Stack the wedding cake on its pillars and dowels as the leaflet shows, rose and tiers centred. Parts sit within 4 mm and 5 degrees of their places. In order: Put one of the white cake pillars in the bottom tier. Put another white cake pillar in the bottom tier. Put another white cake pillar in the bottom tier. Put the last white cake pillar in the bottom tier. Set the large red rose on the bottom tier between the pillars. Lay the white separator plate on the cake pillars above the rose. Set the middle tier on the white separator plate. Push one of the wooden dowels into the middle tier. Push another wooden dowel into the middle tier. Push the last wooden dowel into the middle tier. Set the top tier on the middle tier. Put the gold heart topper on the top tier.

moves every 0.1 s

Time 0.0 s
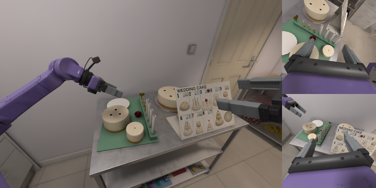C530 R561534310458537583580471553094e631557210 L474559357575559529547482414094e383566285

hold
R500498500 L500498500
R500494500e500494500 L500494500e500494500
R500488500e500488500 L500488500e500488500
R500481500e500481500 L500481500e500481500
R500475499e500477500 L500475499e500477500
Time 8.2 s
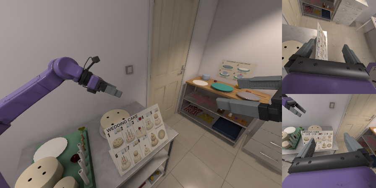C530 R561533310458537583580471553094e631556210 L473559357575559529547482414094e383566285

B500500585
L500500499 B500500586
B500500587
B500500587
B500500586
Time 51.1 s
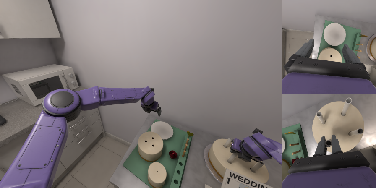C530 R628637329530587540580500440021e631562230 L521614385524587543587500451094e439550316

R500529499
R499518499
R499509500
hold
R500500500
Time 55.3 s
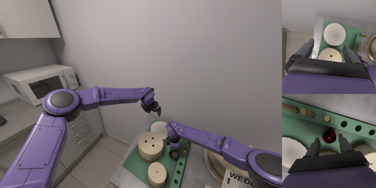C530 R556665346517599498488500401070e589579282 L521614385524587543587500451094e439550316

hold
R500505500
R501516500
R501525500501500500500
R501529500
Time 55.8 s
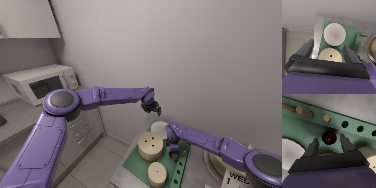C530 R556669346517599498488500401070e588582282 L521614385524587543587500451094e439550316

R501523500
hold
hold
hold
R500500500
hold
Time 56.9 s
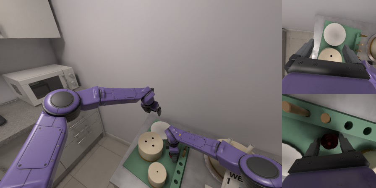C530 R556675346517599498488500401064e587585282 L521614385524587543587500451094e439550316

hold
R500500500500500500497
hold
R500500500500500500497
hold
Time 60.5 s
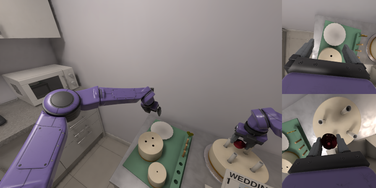C530 R635627334510599514581500441047e626561244 L521614385524587543587500451094e439550316

R540522494500487500500
R523530496500492500500
R511536498
R503537499500499499500
R500537500
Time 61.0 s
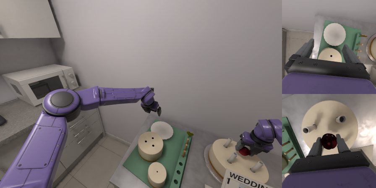C530 R644641333509599514586500449047e627568243 L521614385524587543587500451094e439550316

R499531500
R500522500
R500512500
hold
hold
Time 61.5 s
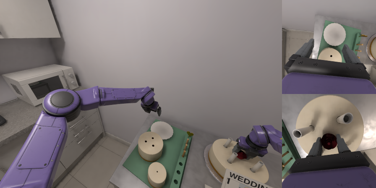C530 R644649333509599515586500449047e627571245 L521614385524587543587500451094e439550316

hold
R500503500
R500507500
R500509500
R500507500
R500504500
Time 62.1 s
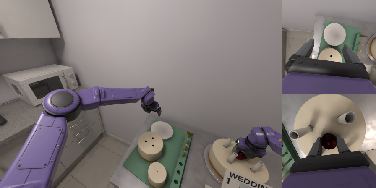C530 R644651333509599515586500449047e627572245 L521614385524587543587500451094e439550316

hold
hold
hold
R500500500500500500519
hold
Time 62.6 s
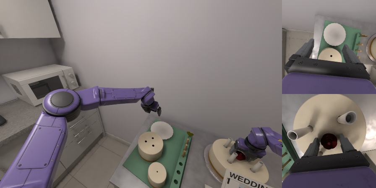C530 R644652333509598515586500449066e627573246 L521614385524587543587500451094e439550316

hold
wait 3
R499486500
R499472500
R500457500
R500453500
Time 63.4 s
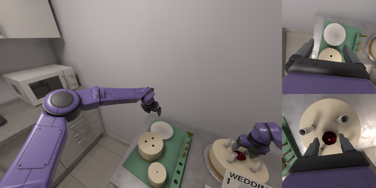C530 R644642333509598515586500449066e627569244 L521614385524587543587500451094e439550316

R499457500
R499466500
R500479500
hold
hold
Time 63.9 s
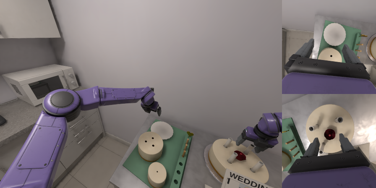C530 R644630333509598515586500449066e627564243 L521614385524587543587500451094e439550316

hold
hold
Re497493502
Re495487503
Re493483504
Re492483505
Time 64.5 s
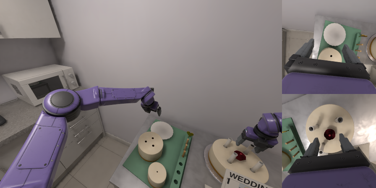C530 R644631333509599515586500449066e626561244 L521614385524587543587500451094e439550316

hold
hold
hold
hold
R487502508502500500504 L502508504500500498476
R472505517505500500500 L504517508500500496500
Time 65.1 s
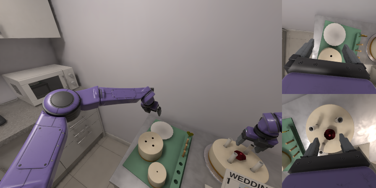C530 R643630334509598515586500449071e624558245 L521614386525587543587500451083e439550316

R456509527508501500500 L505525513500500494500
R448511533510501500500 L506529516500499493500
R444512536512501500500 L507532517500499493500
R443513536512501500500 L508535518501500492500
R443514537512501500500 L509536519501500491500
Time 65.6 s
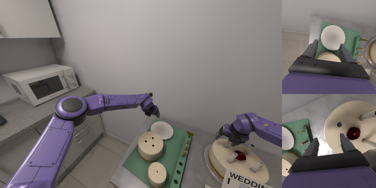C530 R622635347510595529585507448070e621559251 L524627392533584543587491452070e441560320

R443515538512501500500 L508537520501500491500
R443516539512501500500 L508538520500499491500
R444516539513501500500e475505532 L507538519500499491500
R444516539513501500500 L508537518501500491500
R444516539513501500500 L508537517501500491500
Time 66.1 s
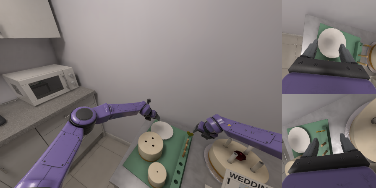C530 R597642364511589545584516448070e611561264 L528644400543579544585480452070e444575323

R445517539512501500500 L507535515501500492500
R445519538512501499500 L506533512500499493500
R447522537512501499500 L505530509501500494500
R449524535512501499500 L504528506501500496500
R453526533512501500500 L502523504
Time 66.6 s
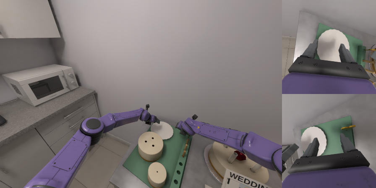C530 R573651380512580559583524450070e595569278 L531658405551574544583472452070e449589323

R459527529511501500500 L502519502
R472528520 L500512501
R484527511 L501506500
R495518504
R499509501
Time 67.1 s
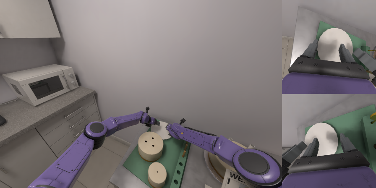C530 R561663388512574566583529452070e583581283 L531663406551573544583471452070e452593322

hold
hold
hold
R503492506501500500500 L501492505499499499500
R505487511 L503487510
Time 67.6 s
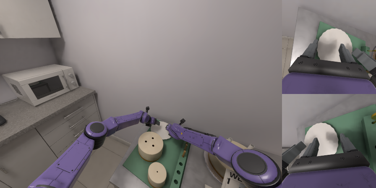C530 R562662389513573567583529452070e582582284 L531662407551573544583471453070e452593322

R505494512 L503494510
R502506507 L502506506
R500511503 L501511502
hold
hold
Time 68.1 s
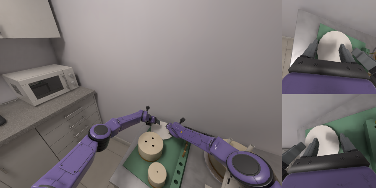C530 R563663392512573567583530452070e580585284 L532663409551573544583470453070e456596321

hold
hold
hold
R499510501500500499500 L500511501
R497520502 L501521501501500500500
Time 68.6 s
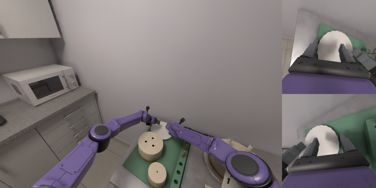C530 R562665392513573567583529452070e580586284 L532665409551573544583470453070e456597321

R495526503 L502526499
R494522504 L503521499
R493513504 L505513498
R492505503 L507506496
R495501502
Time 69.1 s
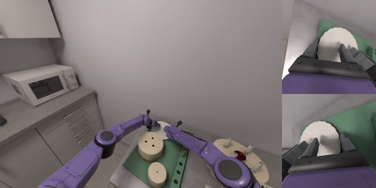C530 R560672393513573567583529452071e574594285 L533672409551573545583471453071e462603318

L504500497500501500500
hold
hold
hold
R497489501 L504489497
R499478501500499501500 L506478497499500499500
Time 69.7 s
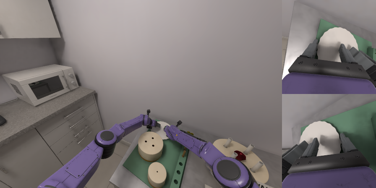C530 R560672393514573567583528452072e573594285 L533672409551573545583472452071e462602318

R502469503501496501500 L507470496500497499500
R504469504501493501500 L508470493500494499500
R508470504500490501500 L510470491499491499500
R510471505500488501500 L512471490499490499500
R511470504500487501500 L513471488499489499500
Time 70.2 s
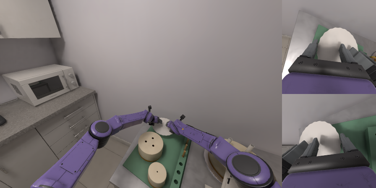C530 R564659395508574567587527460072e581585284 L536659408546573550588472461071e457590322

R510470502501487501500 L512471486499489499500
R509469500501487502500 L511470484499489499500e506461499
R507469499501487502500 L511469483499489499500e509461497
R507469499501487501500 L511470483500488499500e508465495
R507469499501487501500 L511470484500488499500e509469494
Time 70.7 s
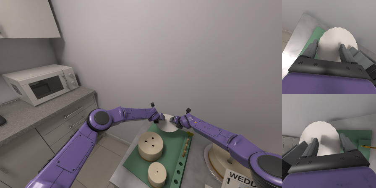C530 R569647395495573568593528476072e591580280 L539646402537573558593471477072e459573321

R507470498500487501500 L512471484500488499500e510474493
R508470499500487502500 L513470484499489499500
R508470498500487502500 L514471483499489499500
R508471498501487502500 L514471483499489499500
R508471498501487501500 L515472484500488499500
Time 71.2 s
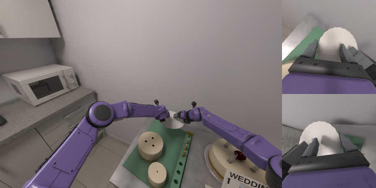C530 R574634394483574565596528494072e598578277 L544634396526573563596471494072e464563318

R508472498500487501500 L516472484500488499500
R508473498500488501500 L515474485500489499500
R507476498500489502500 L514477487500491499500
R504481498500491502500 L512482490500493499500
R501486499500493501500 L509486493500495499500
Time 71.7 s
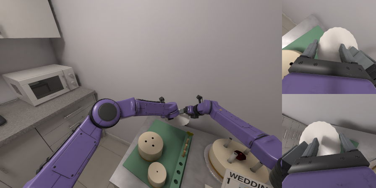C530 R579624394473574562596528509072e600577276 L549623390515573567595471510071e471557314

R498491499500496501500 L506492495
L504496497500499499500
hold
hold
hold
B500500499
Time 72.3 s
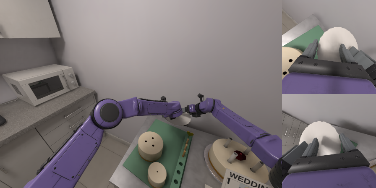C530 R580622393471574561595528512072e600577276 L550622389513573567595471513072e473556313

B500500496
B500500493
B500500490
R496499499 B500500488
B500500486
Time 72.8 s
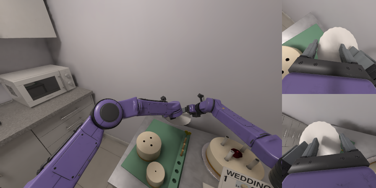C530 R580622393471574561595528512072e600577276 L550622389513573567595471513072e473556313

B500500485
B500500484
B500500483
B500500483
B500500483
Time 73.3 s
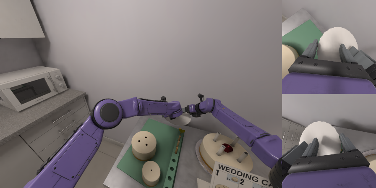C530 R580622393471574561595528512072e600577276 L550622389513573567595471513072e473556313

B500500484
B500500485
B500500486
B500500488
B500500491
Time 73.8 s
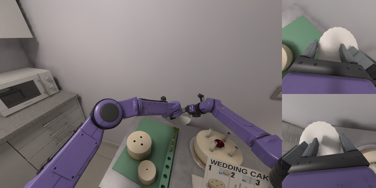C530 R580622393471574561595528512072e600577276 L550622389513573567595471513072e473556313

B500500493
hold
B500500498
B500500498
B500500496
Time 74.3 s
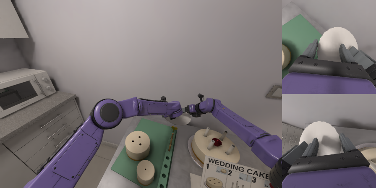C530 R580622393471574561595528512072e600577276 L550622389513573567595471513072e473556313

B500500493
B500500490
B500500487
B500500486
B500500484
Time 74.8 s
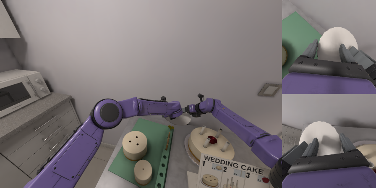C530 R580622393471574561595528512072e600577276 L550622389513573567595471513072e473556313

B500500484
B500500483
B500500483
B500500483
B500500484
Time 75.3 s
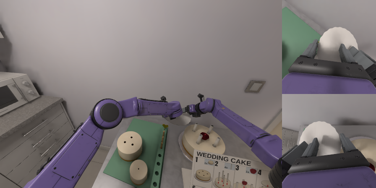C530 R580622393471574561595528512072e600577276 L550622389513573567595471513072e473556313

B500500486
B500500488
B500500490
B500500492
B500500495
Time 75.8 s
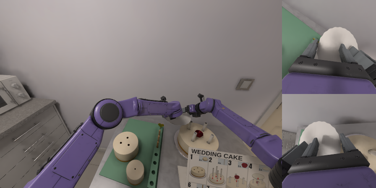C530 R580622393471574561595528512072e600577276 L550622389513573567595471513072e473556313

hold
B500500499
B500500497
B500500493
B500500490
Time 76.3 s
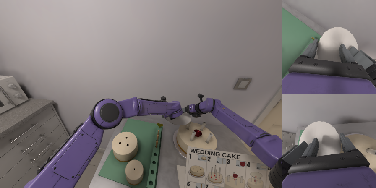C530 R580622393471574561595528512072e600577276 L550622389513573567595471513072e473556313

B500500488
B500500487
B500500485
B500500484
B500500483
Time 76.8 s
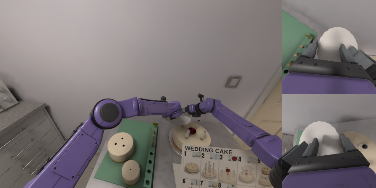C530 R580622393471574561595528512072e600577276 L550622389513573567595471513072e473556313

B500500483
B500500483
B500500484
B500500485
B500500487
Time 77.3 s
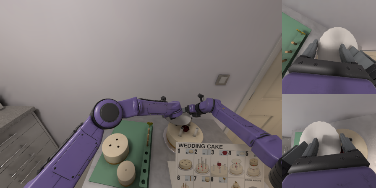C530 R580622393471574561595528512072e600577276 L550622389513573567595471513072e473556313

B500500488
B500500491
B500500493
hold
B500500498
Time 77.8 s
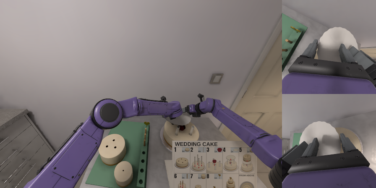C530 R580622393471574561595528512072e600577276 L550622389513573567595471513072e473556313

B500500497
B500500493
B500500489
B500500486
B500500485
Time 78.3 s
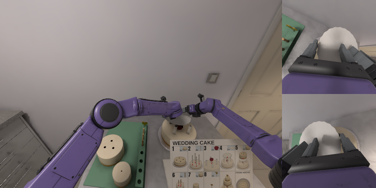C530 R580622393471574561595528512072e600577276 L550622389513573567595471513072e473556313

B500500485
B500500486
B500500488
B500500491
hold
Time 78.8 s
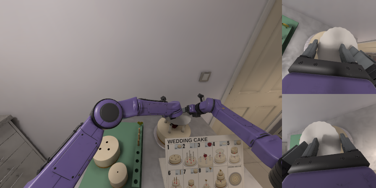C530 R580622393471574561595528512072e600577276 L550622389513573567595471513072e473556313

hold
hold
R493505500 L501505501
R493511501500500501500 L500511502500502499500
R493513501 L500513502
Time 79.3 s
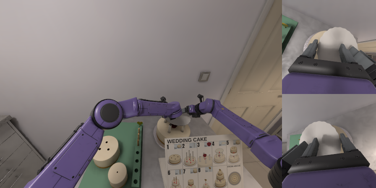C530 R580624394471574561595528512072e599578276 L550623389513573567595471512072e473557313

R494511501 L501511502
R494508500 L502507501
R495506499 L502505500
L503503499
hold
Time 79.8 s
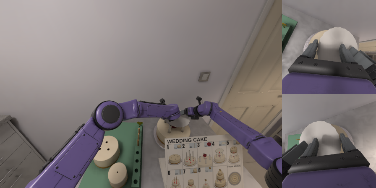C530 R580628394471574561595528511072e599580277 L549627390514573566595471512072e473559314

L503500499
hold
hold
R495502500 L503502499501500499500
R494505500 L502504499
R494507500500498502500 L502507499
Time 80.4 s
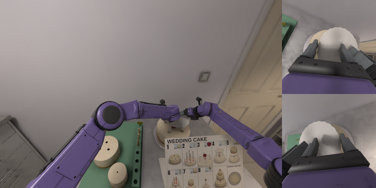C530 R580629394471574561595528511072e599580277 L549628390513573567595472512072e473560314

R494508500 L502508499500500499500
R495508500 L502508499
R495507500 L502507499
R495504499 L502505499
R495502499
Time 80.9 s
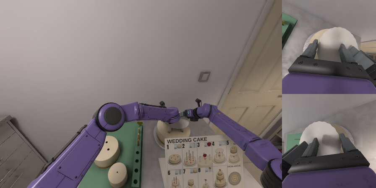C530 R580632394470573561595528513072e598582277 L549632390513573567595472513071e474561314

hold
hold
hold
R500500500 L498499499
R504497501 L493496498
R508486501 L489485499
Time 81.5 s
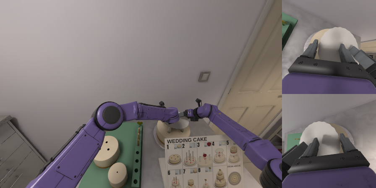C530 R580632394469573561595529513070e598583277 L548631389514573567595471512070e473560314

R510474501500500500500 L488474499
R509468501 L490469499
R507470500 L492472498
R505481500 L495482499
hold
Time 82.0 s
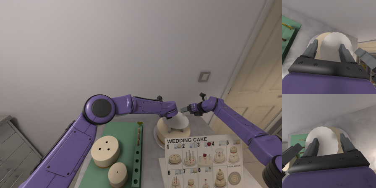C530 R584620395470573561595529513070e598578278 L545620389514573567595471512070e467553314

hold
hold
L500499500
R498499500 L499499500
B500500509
L499500500 B500500524
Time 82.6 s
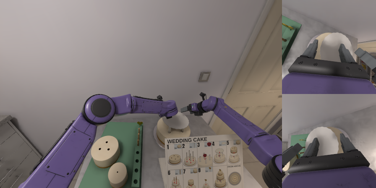C530 R583620395469573561595529513070e597578278 L544620389514573567595471512070e467553314

R498500501 L497500501 B500500543
R496500502 B500500557
B500500566
R497500501 L497500500 B500500568
B500500566
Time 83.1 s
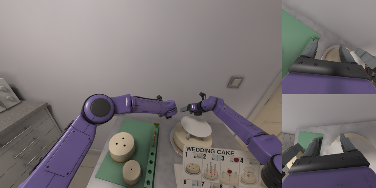C530 R583620395469573561595529513070e597578277 L544620389514573567595471512070e467553314

L500499499500499500500 B500500558
L501499499 B500500545
L502500499 B500500529
R502500499 L503500499500500500500
R504500498 L504500498
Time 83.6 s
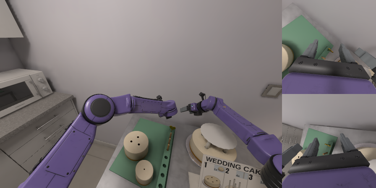C530 R583620395470573561595528513070e597578278 L544620389514573567595470513070e467553314

hold
hold
hold
hold
hold
